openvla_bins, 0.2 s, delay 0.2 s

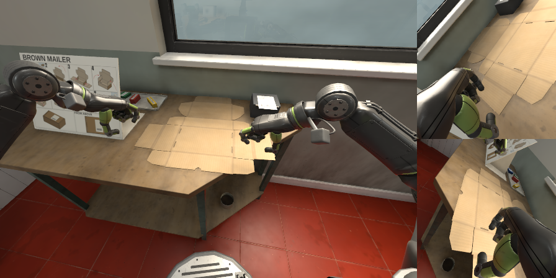R 151 28 471, -8 69 72, -90 -36 24, 30, tips 16 16 108, 16 78 108, 6 44 75, -10 40 67, -21 39 60. L -266 -35 483, 5 70 71, -57 60 -56, 30, tips 16 -16 108, 16 -78 108, 6 -43 75, -9 -40 66, -21 -39 60. Base. Head -5 44. Camera 421, 0 -72 -69

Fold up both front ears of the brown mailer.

129 132 131 128 128 128 78 128 124 127 127 132 129 128 128 130 128 127 129 127 128 130 142 138 134 132 156 153 76 129 131 127 127 123 128 128 128 130 127 128 130 128 128 130 128 128 128 128 128
